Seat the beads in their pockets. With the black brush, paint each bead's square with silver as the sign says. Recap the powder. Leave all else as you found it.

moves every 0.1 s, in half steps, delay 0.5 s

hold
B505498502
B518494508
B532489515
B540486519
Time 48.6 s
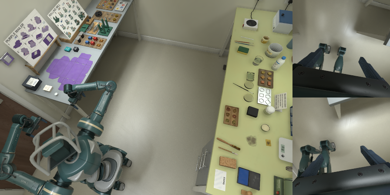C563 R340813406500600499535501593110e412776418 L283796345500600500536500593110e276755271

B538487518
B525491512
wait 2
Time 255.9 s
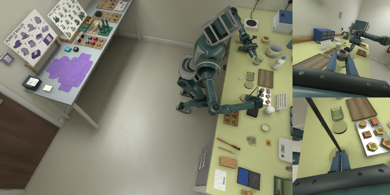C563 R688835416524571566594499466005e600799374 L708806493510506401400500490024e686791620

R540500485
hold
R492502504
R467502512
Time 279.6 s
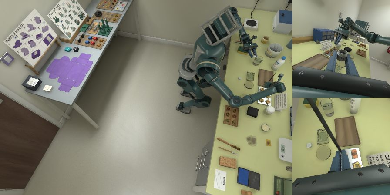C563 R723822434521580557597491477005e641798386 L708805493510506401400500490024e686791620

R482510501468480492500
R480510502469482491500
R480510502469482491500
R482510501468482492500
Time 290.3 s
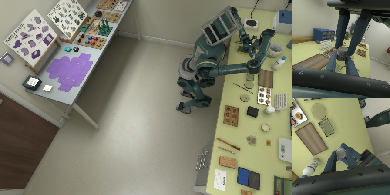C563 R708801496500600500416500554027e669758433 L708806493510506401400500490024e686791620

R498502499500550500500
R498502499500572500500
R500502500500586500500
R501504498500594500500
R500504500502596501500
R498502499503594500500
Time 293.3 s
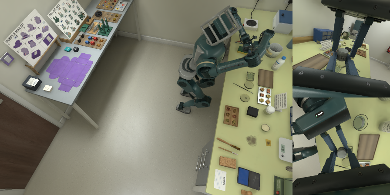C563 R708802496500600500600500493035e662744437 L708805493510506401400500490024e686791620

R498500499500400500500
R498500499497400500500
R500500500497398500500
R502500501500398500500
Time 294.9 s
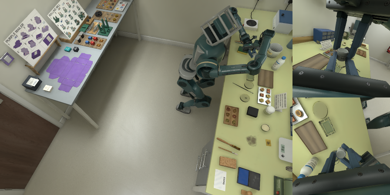C563 R708802496500600500405501531035e670761433 L708805493510506401400500490024e686791620

R500500500500400500500
R500502500500400500500e501502498
R500500500497398500500e494488501
R500498500497398500500
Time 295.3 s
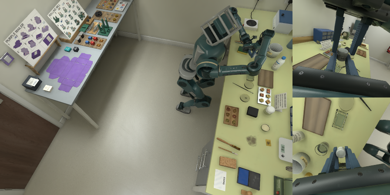C563 R708802496500600500410500457035e671763433 L708806492510506401400500490024e686791620

R500498500499406502500
R500500500500422500500
R500500500500446500500
R500500500500474500500
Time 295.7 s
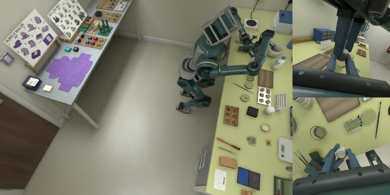C563 R708802496501600500465500406035e670762433 L708805492510506401400500490024e686791620

hold
hold
R500500500500500500465
hold
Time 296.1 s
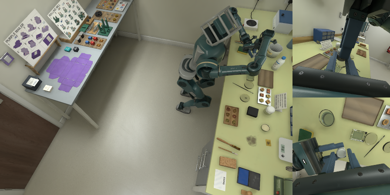C563 R708802496501600500522500402035e671764433 L708805492510506401400500490024e686791620

hold
hold
R500500500500512500500
R500500500500538500500
R500500500500564500500
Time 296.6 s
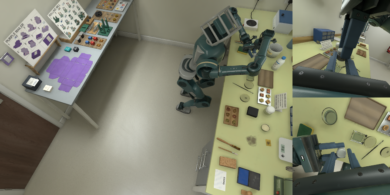C563 R708802496501600500525500403029e671764433 L708805493510506401400500490024e686791620

R500500500500588500500e494482501
R500500500501600498500
R500500500501604498500
R500500500503606500500
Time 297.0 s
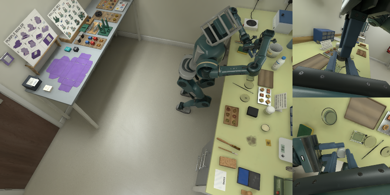C563 R708802496501600500518500402027e671764433 L708805493510506401400500490024e686791620

R500500500503606500500
R500500500500604500500e490478503
R500500500500606500500
R500500500501606498500
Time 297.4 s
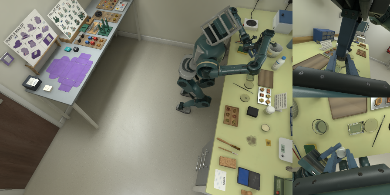C563 R708802496501600500453500412027e670760433 L708805492509505401400500490024e686791620

R498500499501606498500
R498500499501606498500
R500500500500606500500
R500500500502604501500e487474507
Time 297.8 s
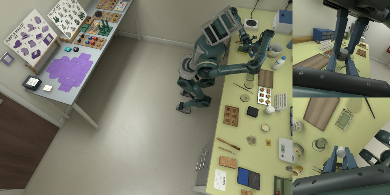C563 R708802496500600500404500473027e668756433 L708805492509506401400500491024e686791620

R500500500501606498500
R497500500501596498500
R497500500500580500500
R497500500500556500500
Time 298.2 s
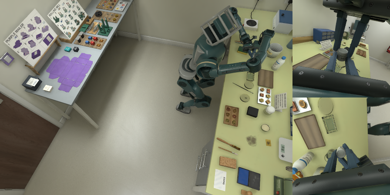C563 R708802496501600500413501550027e666752434 L708805492509506401400500491024e686791620

R499500502500526500500
R499500502500506500500
hold
hold
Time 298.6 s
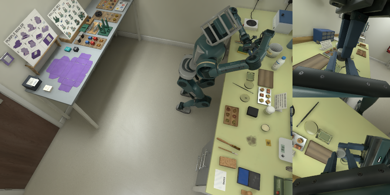C563 R708802496500600500471500596027e664747436 L708805492509505401400500491024e686791620

R497500500500520500500
R497500500500544500500
R497500500500552500500
R499500502502550501500
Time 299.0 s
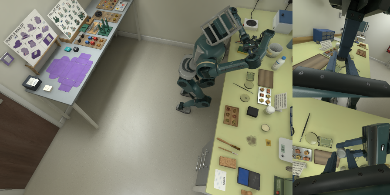C563 R709802496500600500489500599027e663747436 L708805493509505401400500491024e686791620

R499500502502550501500
R499500502500552500500
R499500502500552500500
R499500502500552500500
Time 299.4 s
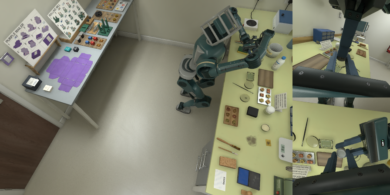C563 R708802496500600500511500599027e662745436 L708805492509505401400500491024e686791620

R497500500500552500500e488482511
R497500500500552500500
R499500502500552500500
R499500502500552500500
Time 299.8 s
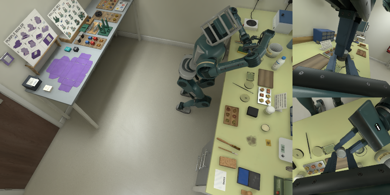C563 R709802496500600500548500588027e661743438 L708805493509505401400500491024e686791620

R499500502500552500500
R499500502500552500500
R499500502500552500500
R499500502501552498500
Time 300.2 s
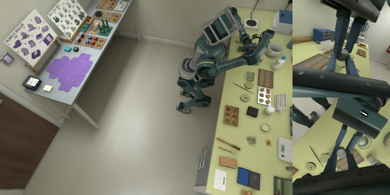C563 R708802496500600500578500562027e659740440 L708805493509505401400500491024e686791620

R499500502503552500500
R499500502502552501500
R499500502500552500500
R499500502500548500500
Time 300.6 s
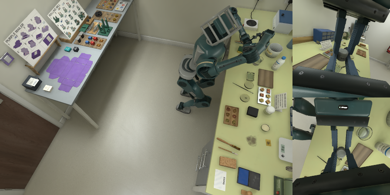C563 R709803496500600500595500531027e658738441 L708805493509505401400500491024e686791620

R499500502500530500500
R499500502
hold
hold
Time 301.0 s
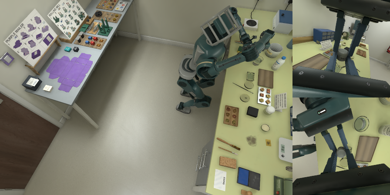C563 R709803496500600500599500487027e655734444 L708806493510505401400500490024e686791620

R499500502502498501510
R499500502502498501508
hold
hold
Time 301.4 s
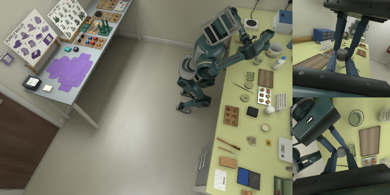C563 R708803496501600500595499468027e654733445 L708805493509505401400500491024e686791620

R501500498498488499500
R501500498498464499500
R500500500499440502500
R500500500499422502500
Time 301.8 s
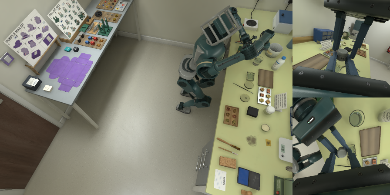C563 R708803496500600501595500469035e654734445 L708806493510506401400500490024e686791620

R500500500500410500500
R500500500500406500500
R500500500499406502500
R500500500497408500500e512518489
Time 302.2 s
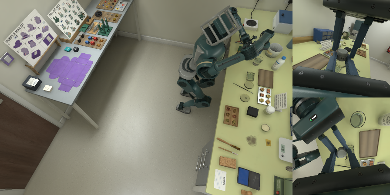C563 R708803496500600500599500487035e656735443 L708805493510506401400500490024e686791620

R500500500498408499500
R500500500500408500500
R501502498499414502500
R501502498499430502500
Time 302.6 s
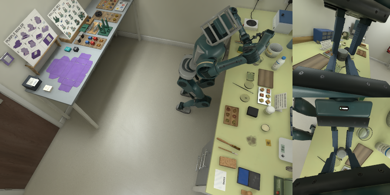C563 R708802496500600500585500552035e660740439 L708805492510506401400500490024e686791620

R500500500500454500500
R499500502500480500500
hold
R500500500500500500500
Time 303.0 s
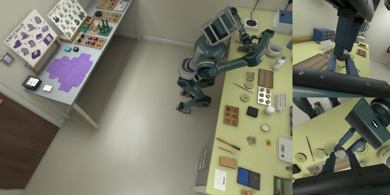C563 R708802496500600500532500595035e662745437 L708805492510506401400500490024e686791620

R500500500500500500465
hold
hold
hold
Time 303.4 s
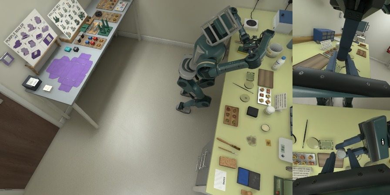C563 R708803496500600500504500600035e663746436 L708805492510506401400500490024e686791620

R500500500500512500500
R500500500501534498500
R500500500501548498500
R500500500500552500500
